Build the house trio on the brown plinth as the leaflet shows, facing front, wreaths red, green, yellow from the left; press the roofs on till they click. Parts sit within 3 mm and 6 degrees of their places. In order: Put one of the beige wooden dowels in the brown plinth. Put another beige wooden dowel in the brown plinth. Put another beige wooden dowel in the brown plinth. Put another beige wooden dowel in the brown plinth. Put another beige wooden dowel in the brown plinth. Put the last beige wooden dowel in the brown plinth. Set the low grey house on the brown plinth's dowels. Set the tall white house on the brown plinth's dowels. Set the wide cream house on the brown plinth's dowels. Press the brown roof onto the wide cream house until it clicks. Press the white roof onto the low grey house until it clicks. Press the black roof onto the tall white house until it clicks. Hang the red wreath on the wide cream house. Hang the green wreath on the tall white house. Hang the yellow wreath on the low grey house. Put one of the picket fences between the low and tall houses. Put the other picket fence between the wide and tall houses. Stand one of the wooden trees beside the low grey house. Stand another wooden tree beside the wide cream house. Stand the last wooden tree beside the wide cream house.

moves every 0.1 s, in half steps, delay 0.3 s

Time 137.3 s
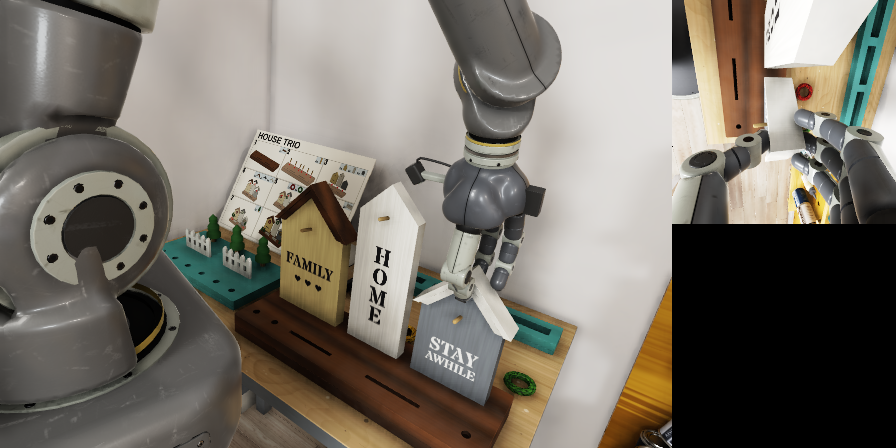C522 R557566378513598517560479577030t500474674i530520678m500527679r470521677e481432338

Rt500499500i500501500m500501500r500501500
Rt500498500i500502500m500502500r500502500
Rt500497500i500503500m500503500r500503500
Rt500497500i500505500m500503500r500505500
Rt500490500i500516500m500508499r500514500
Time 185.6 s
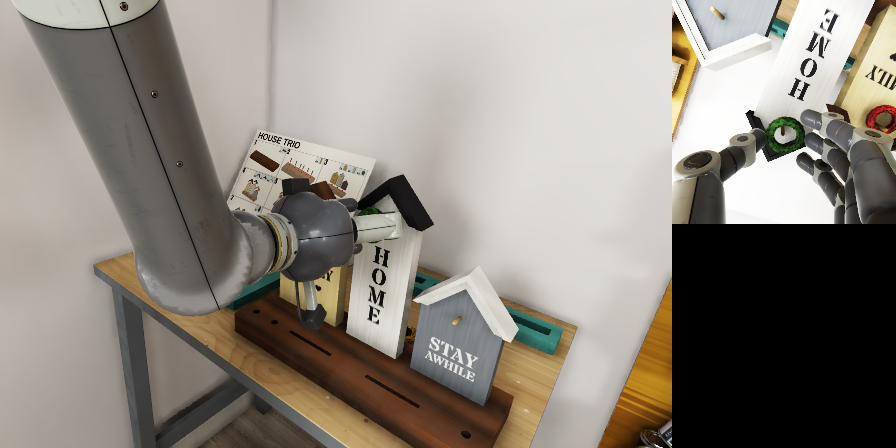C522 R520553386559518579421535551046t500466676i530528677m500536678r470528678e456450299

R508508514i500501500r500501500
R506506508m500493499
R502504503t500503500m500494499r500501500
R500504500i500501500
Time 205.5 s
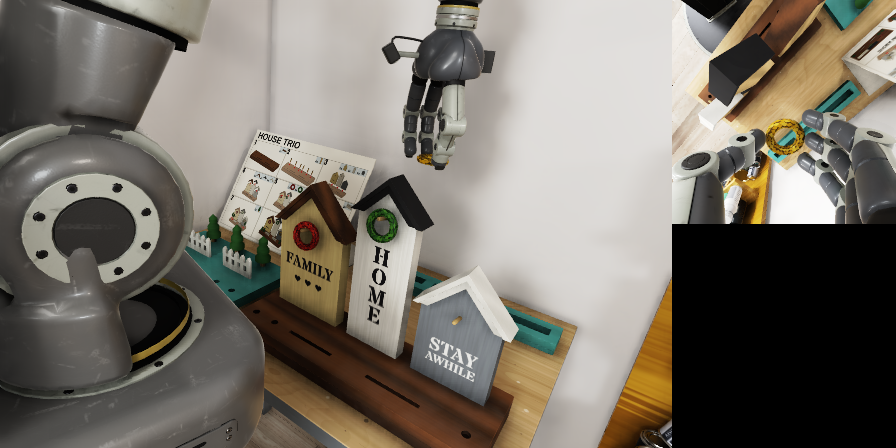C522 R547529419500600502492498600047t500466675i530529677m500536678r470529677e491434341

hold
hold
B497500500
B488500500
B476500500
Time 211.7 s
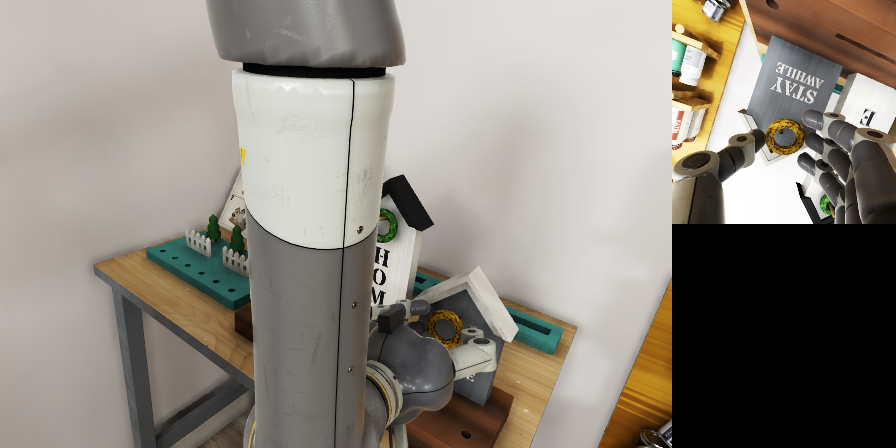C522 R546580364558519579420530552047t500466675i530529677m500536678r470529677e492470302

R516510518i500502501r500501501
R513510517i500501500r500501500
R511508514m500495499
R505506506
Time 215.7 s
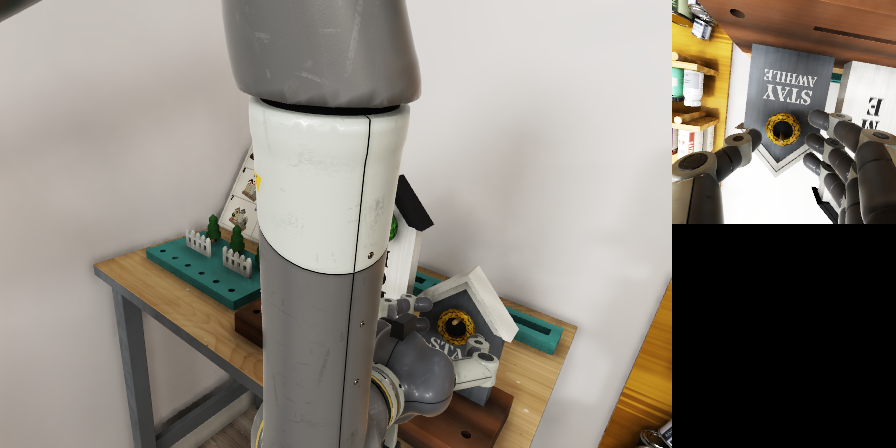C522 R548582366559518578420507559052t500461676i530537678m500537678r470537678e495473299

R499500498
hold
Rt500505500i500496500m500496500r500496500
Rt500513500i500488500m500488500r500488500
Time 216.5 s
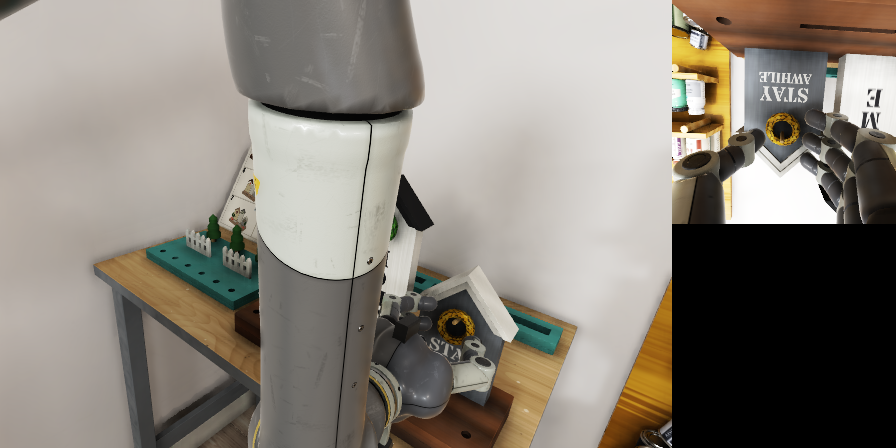C522 R548582366560518578420500561035t500470676i530528678m500528678r470528678e496473298

Rt500503499i500499500m500498500r500499500
Rt500504500i500497500m500496500r500497500
Rt500506500
Ri500495500m500495500r500495500
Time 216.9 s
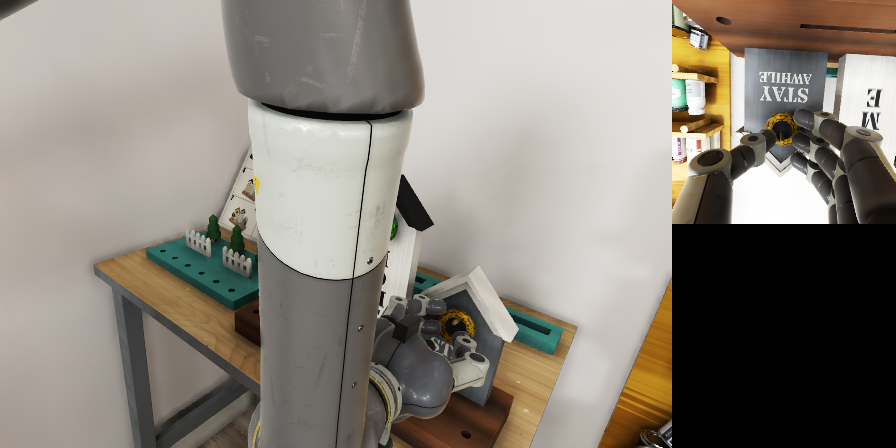C522 R548582366560518578420500561020t500478676i530522678m500521678r470522678e496473298

Rt500501500i500499500m500499500r500499500
Rt500503499i500498500m500498500r500498500
Rt500501500i500498500m500499500r500498500
hold
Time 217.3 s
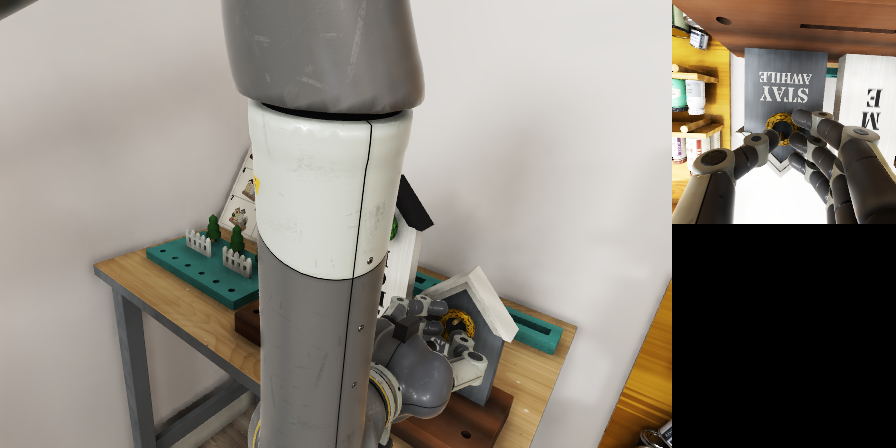C522 R548582366560518578420500561008t500484676i530515678m500515678r470515678e496473298

hold
Ri500499500
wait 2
R501500502
R502500503
R502500503
R502500503
R504500505
R505500506
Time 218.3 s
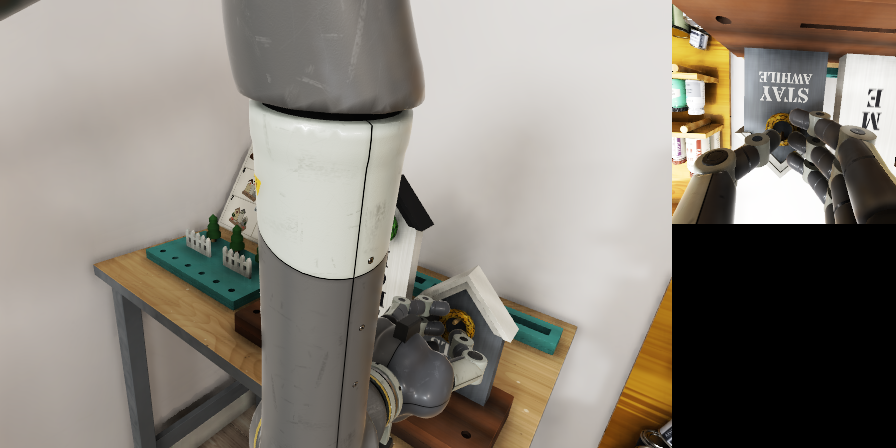C522 R548582366560518578420500560008t500484676i530515678m500515678r470515678e496473298

R504500505
R504500505
hold
R502500503
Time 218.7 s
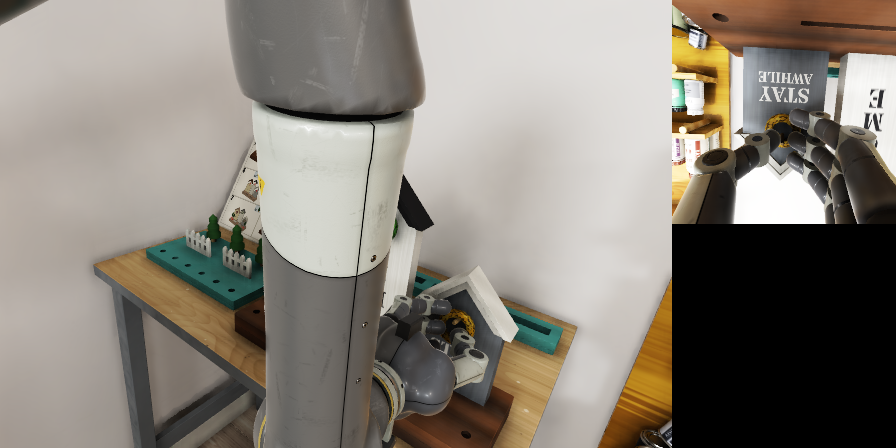C522 R549583367560518578420500560008t500484676i530515678m500515678r470515678e496473299

hold
R499500498
R493498490
R488496484
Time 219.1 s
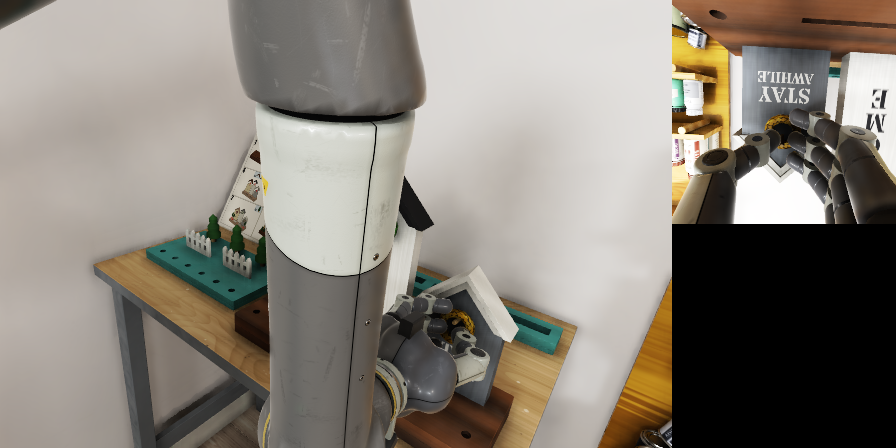C522 R549583368560518578420500560008t500484676i530515678m500515678r470515678e496473299

R490496487
hold
hold
hold
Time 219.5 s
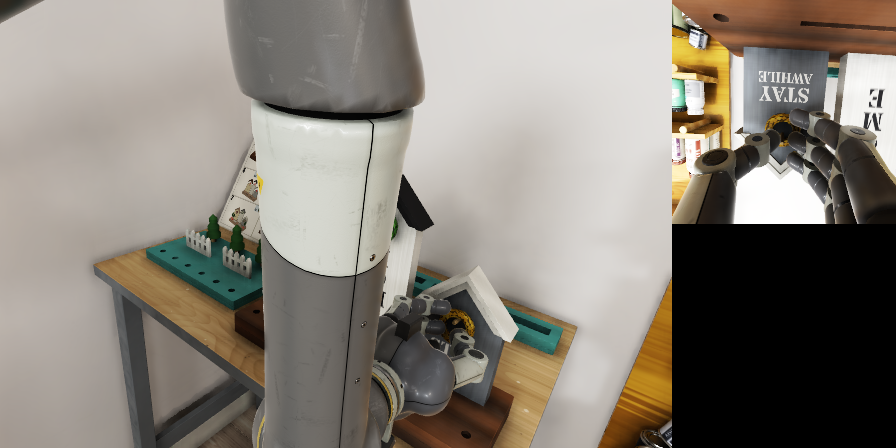C522 R548582366560518578420500561008t500484676i530515678m500515678r470515678e495472298

R495498494
R490496487
R489496489500504503500
R488492491500506507500
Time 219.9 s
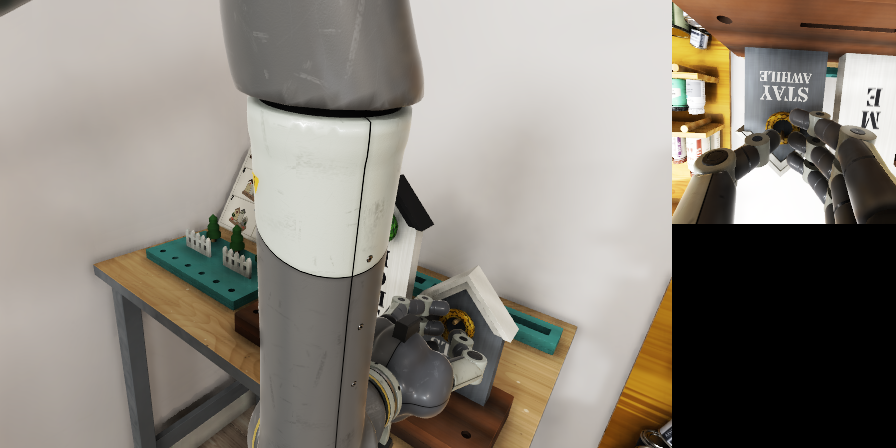C522 R547582366560518578420500560008t500484676i530515678m500515678r470515678e495472298

R483482498498508514500
R477470503496512521500
R467454513492512526500e424414503
R460444520490510530500e402402494
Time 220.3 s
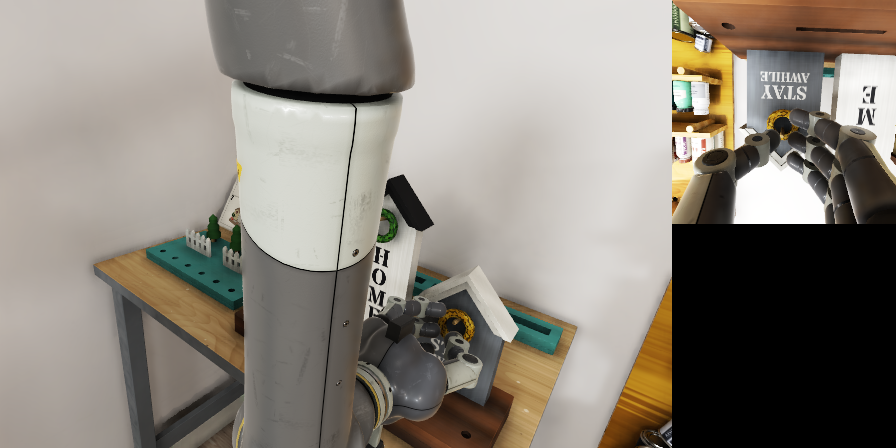C522 R545581363561520576422497563008t500484676i530515678m500515678r470515678e492467297

R455436527489508531500e385402498
R452434532489508531500
R450434541489508531500
R447434546490508533500
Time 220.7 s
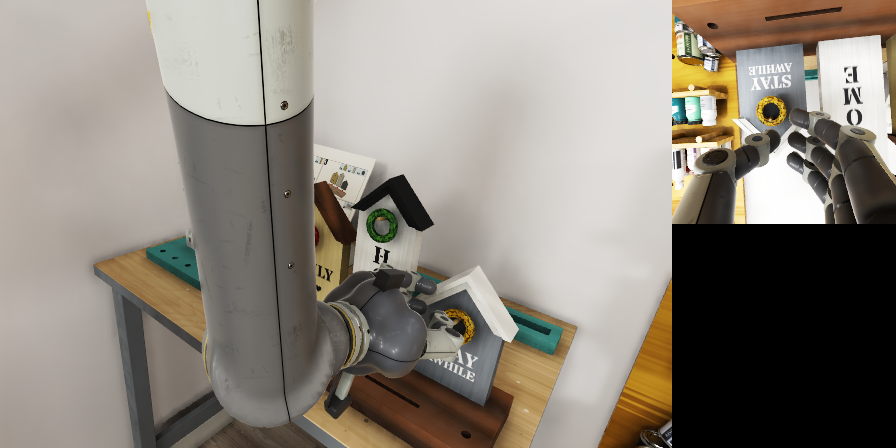C522 R537571366561537570430486570008t500484676i530515678m500515678r470515678e472448297

R445434550488508534500
R441434558487508533500
R439442562489510531500
R440452566490510530500
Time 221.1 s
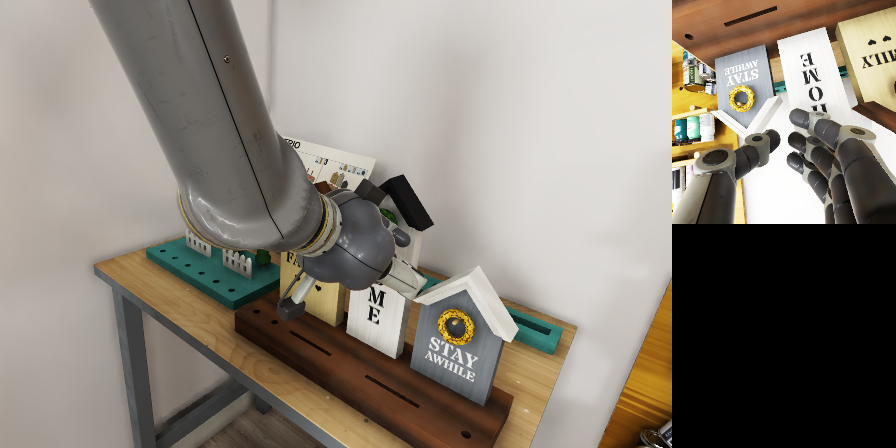C522 R526557375554556563439475575008t500484676i530515678m500515678r470515678e446434295

R446464561492510526500t500495500i500504500m500504500r500504500
R460480546493508518500
R468490537494506512500i500504500
R473492534496508511500e497502512
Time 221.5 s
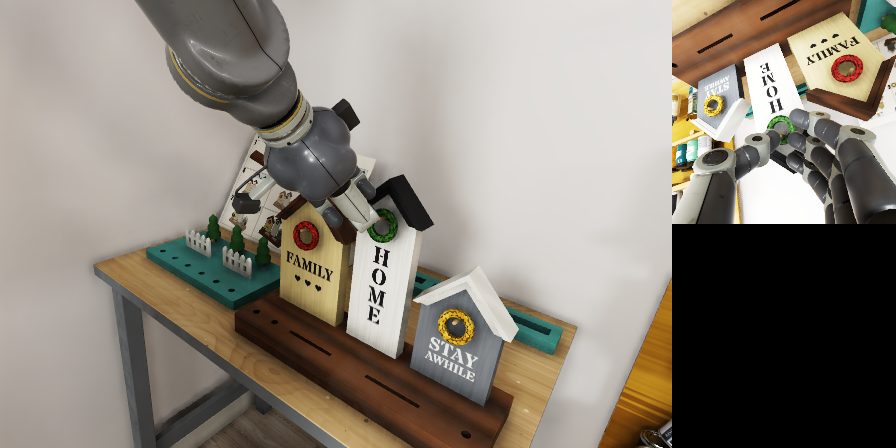C522 R512545388544571554451469581008t500484676i530515678m500515678r470515678e433430294

R473492531497508510500
R466496541497510512500
R449502562495516516500
R440512573494520515500
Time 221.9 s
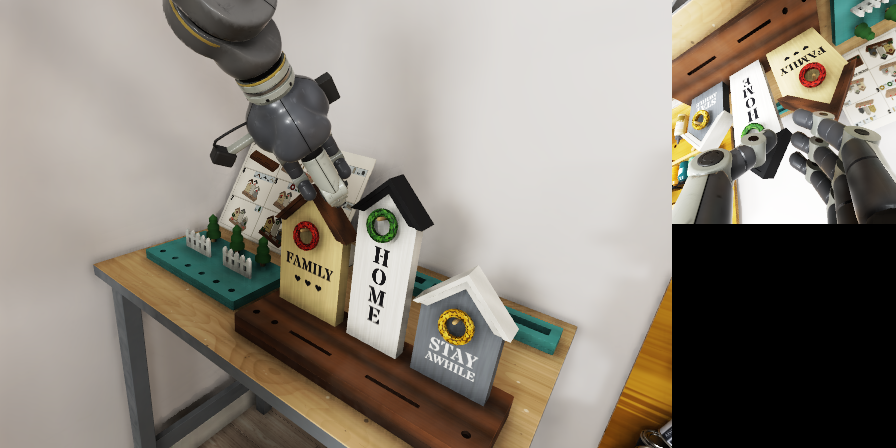C522 R505542396540578549459468585016t500479676i530519678m500519678r470519678e431431297

R437524579494522512500
R438534577494526512500
R441542578495528509500
R444550575496528508500
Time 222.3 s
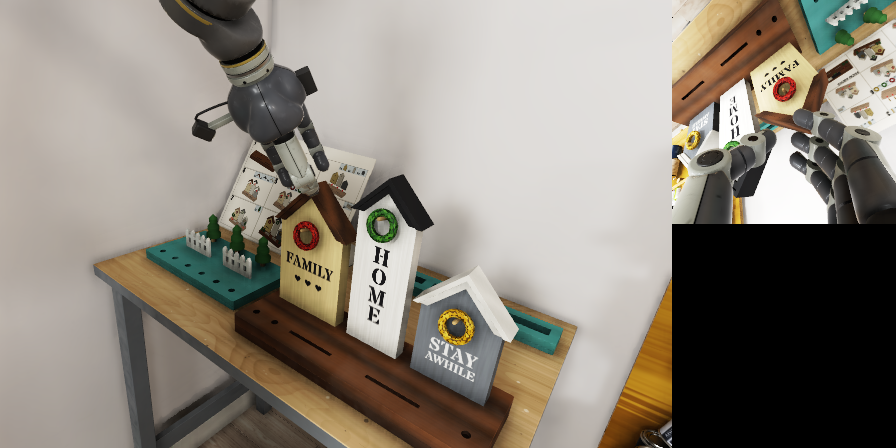C522 R494544410537583541474467591017t500479676i530519678m500519678r470519678e432433309

R445556573495528506500e500544588
R448558570495528506500e491552590
R450562569496528505500e479558591
R450564569496528505500e478564590
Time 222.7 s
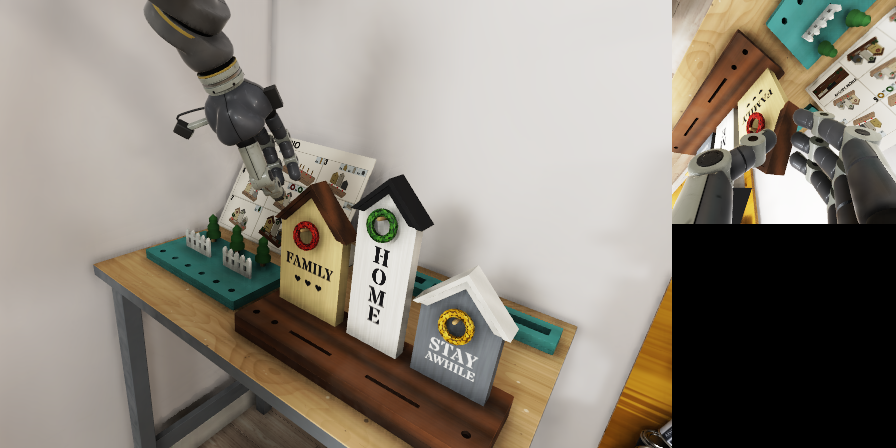C522 R481554426538588529497470595017t500479676i530519678m500519678r470519678e432442328

R451566568498528507500
R454568565497530510500
R456568564497530512500
R459570562497528512500
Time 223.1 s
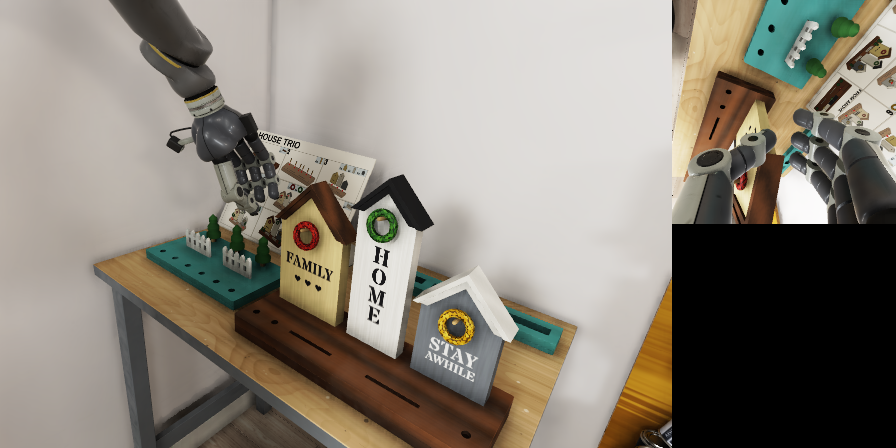C522 R469568441539591516519474595017t500479676i530519678m500519678r470519678e428456348

R463570554498528514500
R472566542499526516500
R482556529501520517500
R492544516501514514500
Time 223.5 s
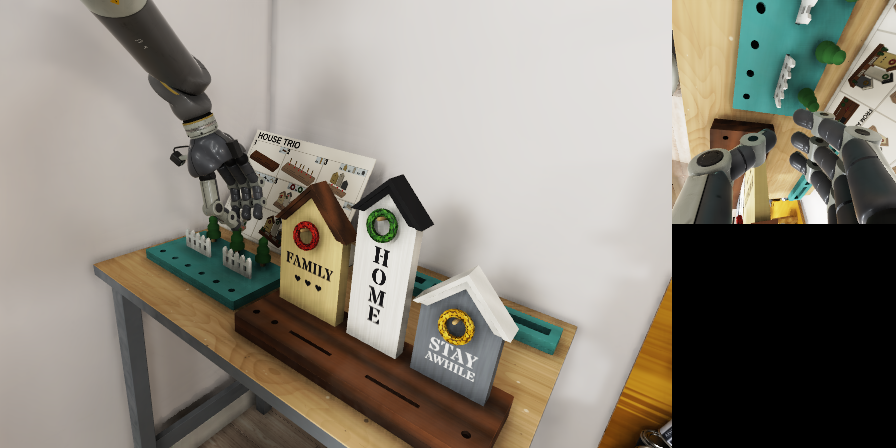C522 R460584455533594505543481588017t500479676i530519678m500519678r470519678e426477365

R500528507502508509500
R500516503502504506500
hold
hold
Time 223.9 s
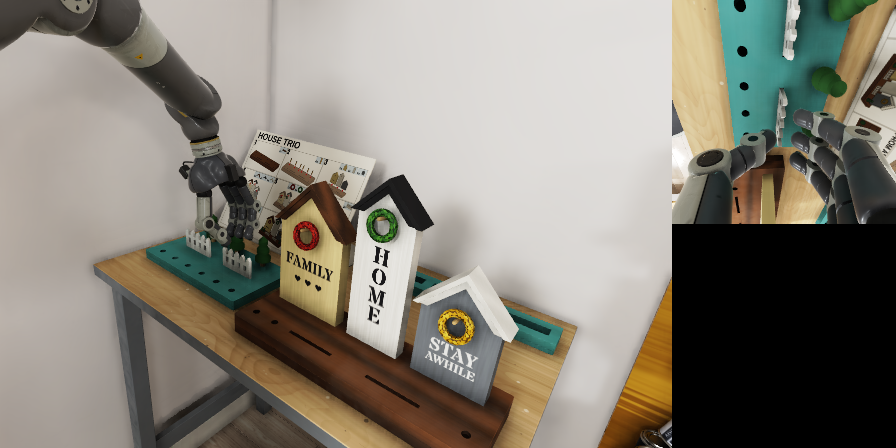C522 R456596460523597500558487581017t500479676i530519678m500519678r470519678e429490370

hold
hold
R502508499
R502520499
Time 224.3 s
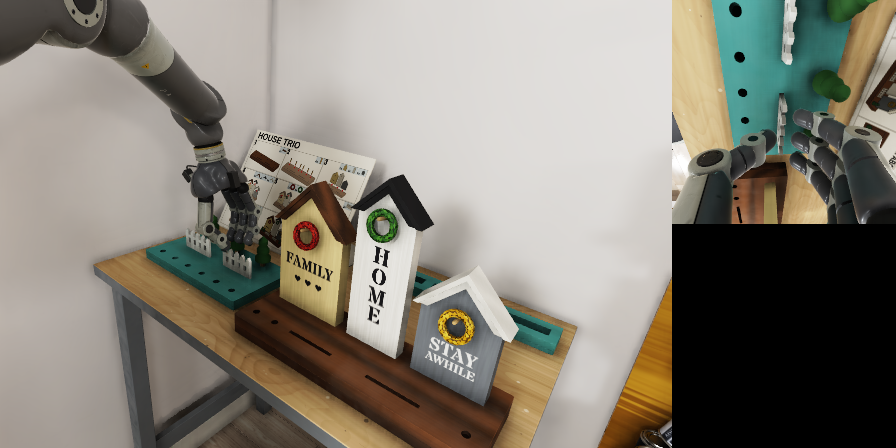C522 R456596460521598500558487580017t500479676i530519678m500519678r470519678e430490370

R500532500
R500538500
R500534500
R500520500
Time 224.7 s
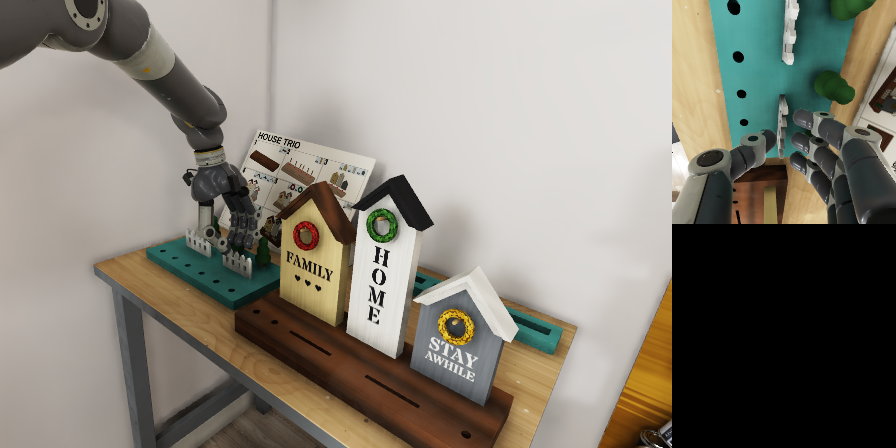C522 R456600460521598500558487580017t500479676i530519678m500519678r470519678e430492371

R500510500
hold
hold
Rt500505500i500496500m500495500r500496500
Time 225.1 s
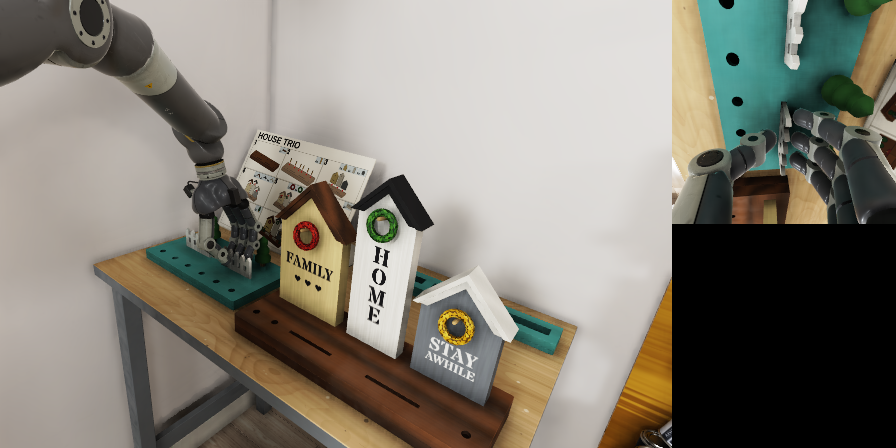C522 R456606460521598500558487580017t500479676i530519678m500519678r470519678e430495372

Rt500506500i500495500m500494500r500495500
Ri500495500r500495500
Rt500506500i500495500m500494500r500495500
Rt500506500i500495500m500494500r500495500
Ri500495500m500494500r500495500
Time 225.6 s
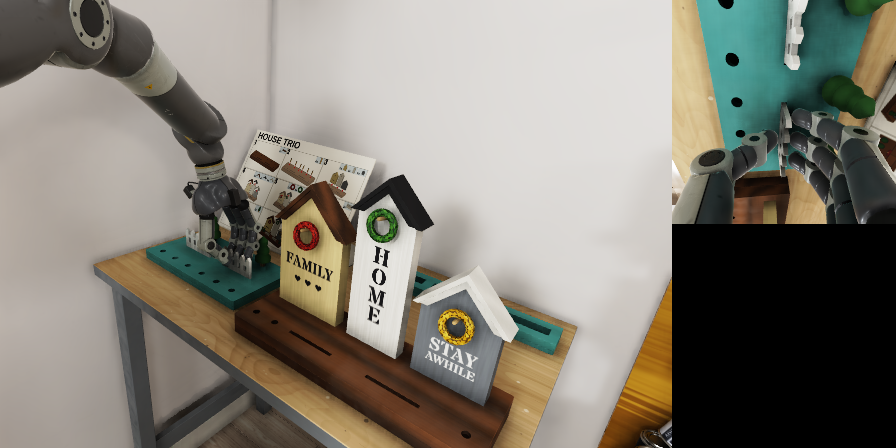C522 R456606460521598500558487580009t500483676i530516678m500515678r470515678e430495372

Rt500500499i500499500m500499500r500498500
Rt500511495i500495498m500494497r500495498
Rt500521489i500490495m500489494r500491495
Rt500528485i500486493m500485492r500487493
